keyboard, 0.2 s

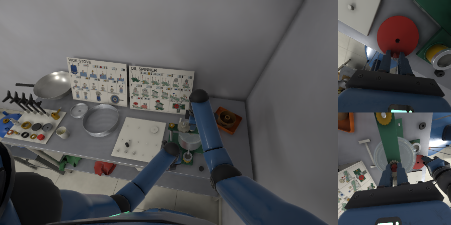R 123 741 449, 0 100 0, -17 0 -98, 17. L 10 927 300, 0 100 0, 98 0 21, 23. Base. Camera 951, 0 81 59, 100 0 0

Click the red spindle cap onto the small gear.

R> x17 L> w2
